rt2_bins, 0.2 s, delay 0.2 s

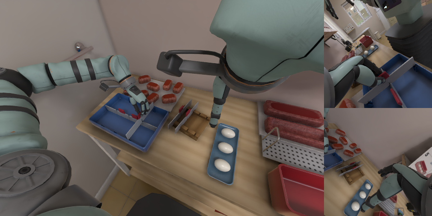R 342 23 302, 0 0 -100, 100 0 0, 81, tips 13 -10 103, 18 89 104, 3 90 105. L 390 285 96, -20 -5 -98, 6 100 -6, 2, tips 12 -31 105, 17 -46 105, 3 -46 105. Base. Head 26 41. Camera 136 39 492, 59 33 -74, 43 -90 -6

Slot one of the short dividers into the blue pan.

0 128 128 128 128 128 128 0 128 128 128 128 128 128 128 128 128 128 128 120 128 128 128 255 128 128 128 128 128 128 128 128 128 128 128 128 128 128
